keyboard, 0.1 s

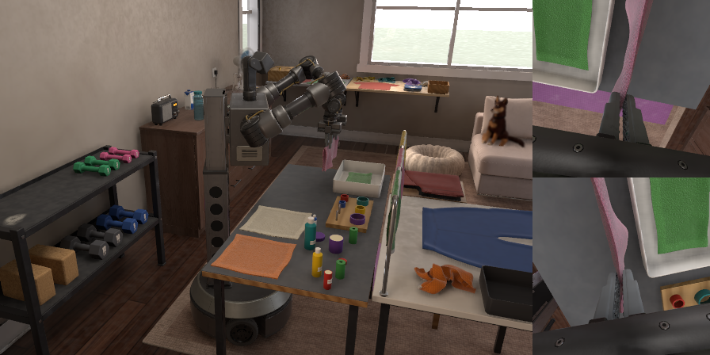R 317 693 2212, 0 100 0, 95 0 -31, 6. L 367 693 2365, -1 100 0, -95 -1 31, 6. Base. Camera 906, 0 36 93, 100 -1 0

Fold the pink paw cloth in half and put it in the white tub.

R> d7 f1 s4 L> d8 f1 s4
